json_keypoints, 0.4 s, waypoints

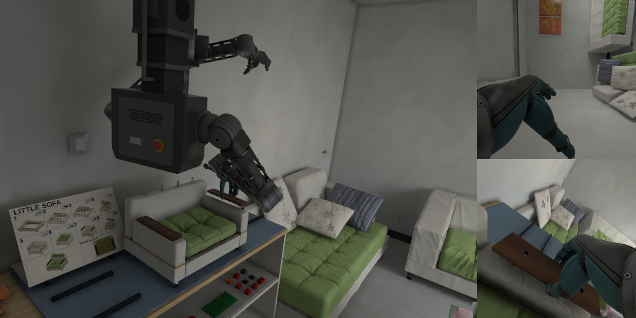R 440 -79 270, -1 0 -100, 97 -23 -1, 44, tips 15 19 124, 21 78 126, 4 78 125, -13 78 122. L 529 -138 911, 67 51 -54, -71 65 -27, 96, tips 15 12 123, 21 -106 124, 4 -106 125, -13 -107 122. Base. Camera -925 -758 864, 88 41 -25, 44 -89 9
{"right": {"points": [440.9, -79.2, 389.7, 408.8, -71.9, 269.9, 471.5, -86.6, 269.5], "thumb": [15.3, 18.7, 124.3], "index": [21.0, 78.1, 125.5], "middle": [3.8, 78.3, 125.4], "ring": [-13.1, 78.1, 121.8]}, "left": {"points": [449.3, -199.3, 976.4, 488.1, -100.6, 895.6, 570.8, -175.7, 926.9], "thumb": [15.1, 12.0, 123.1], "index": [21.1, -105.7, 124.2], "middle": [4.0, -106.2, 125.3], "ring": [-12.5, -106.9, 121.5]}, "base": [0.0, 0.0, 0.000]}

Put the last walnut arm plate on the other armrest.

{"right": {"points": [438.9, -78.5, 387.3, 413.9, -73.1, 267.4, 462.4, -83.7, 267.1], "thumb": [16.3, 43.6, 118.3], "index": [20.8, 63.0, 123.2], "middle": [4.2, 70.2, 123.1], "ring": [-12.8, 74.0, 120.8]}, "left": {"points": [449.2, -199.5, 976.7, 488.1, -100.9, 895.9, 570.7, -175.9, 927.3]}, "base": [0.3, -0.1, 0.000]}
